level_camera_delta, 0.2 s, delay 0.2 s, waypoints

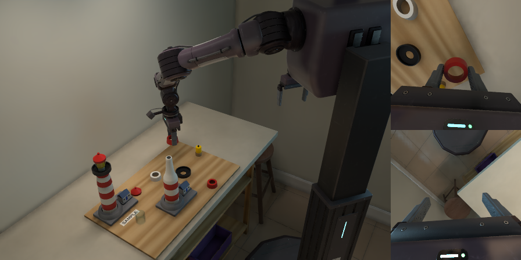R 401 807 1407, 0 100 0, -96 0 -30, 110. L -118 925 1300, 0 100 0, -33 0 95, 50. Base. Camera 1021, -1 56 83, 100 2 0

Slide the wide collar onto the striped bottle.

R500500500500500500500 L503435439499500500497 B500500500
